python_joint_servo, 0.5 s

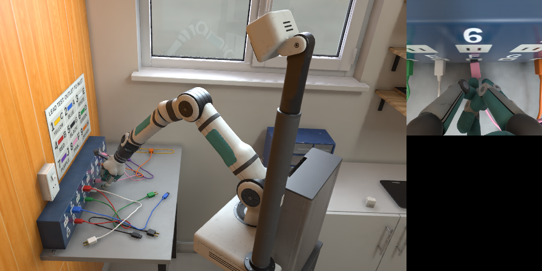R joints -4 44 92 49 24 69, 755 119 35, 44 33 -84, -19 -88 -44, 21, tips 0 24 108, -22 9 81, 14 19 147, 4 -8 129, -23 -7 147. Torso joints 672. Base. Camera -285 824 944, 51 -71 -48, -80 -60 5
arm.servo_j([-0.063, 0.763, 1.598, 0.849, 0.411, 1.202])
arm.gripper.move(0.021)
arm.move_thumb(0.000, 0.024, 0.108)
arm.move_index(-0.022, 0.009, 0.081)
arm.move_middle(0.014, 0.019, 0.147)
arm.move_ring(0.004, -0.008, 0.129)
arm.move_little(-0.023, -0.007, 0.147)
torso.move(0.672)
base.move(0.000, 0.000, 0.000)

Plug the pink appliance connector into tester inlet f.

arm.servo_j([-0.063, 0.763, 1.598, 0.847, 0.412, 1.202])
arm.gripper.move(0.014)
arm.move_thumb(0.000, 0.028, 0.099)
arm.move_index(-0.020, 0.007, 0.094)
arm.move_middle(0.001, 0.001, 0.135)
arm.move_ring(0.008, -0.012, 0.123)
arm.move_little(-0.001, 0.000, 0.135)
